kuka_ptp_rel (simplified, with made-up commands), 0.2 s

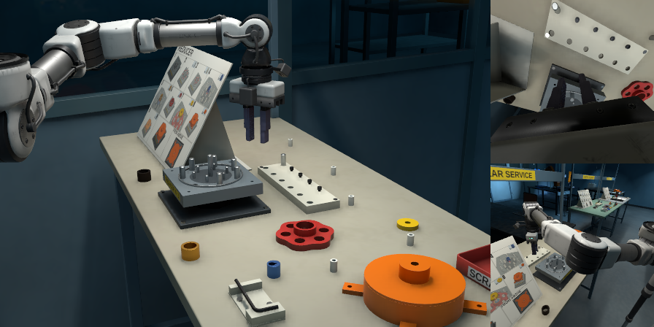R joints -64 102 88 92 -102 -92 -63, 755 163 124, -1 0 -100, 56 -83 -1, 26. Torso joints 622. Base. Camera 266 -966 490, 36 87 -33, 92 -39 -3

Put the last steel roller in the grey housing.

PTP_REL {A1 4.54, A2 -1.08, A3 1.81, A4 -11.51, A5 1.28, A6 -0.34, A7 7.14}
